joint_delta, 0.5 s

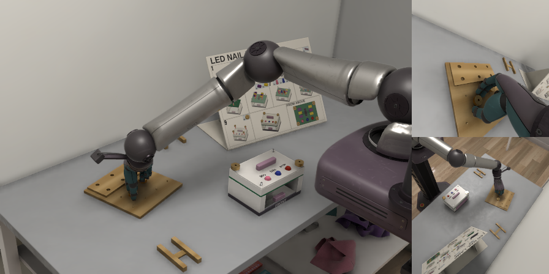R joints -4 95 56 62 62 -68 -65, 646 242 26, 0 0 -100, 85 -53 0, 29, tips 15 25 124, 24 69 125, 6 69 125, -10 40 66, -22 39 59. Torso joints 814. Base. Camera -356 961 891, 62 -61 -49, -69 -73 3

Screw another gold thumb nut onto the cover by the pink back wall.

R500500500500500500500486t500507500i500493500m500491500r500500500l500500500 B500500500
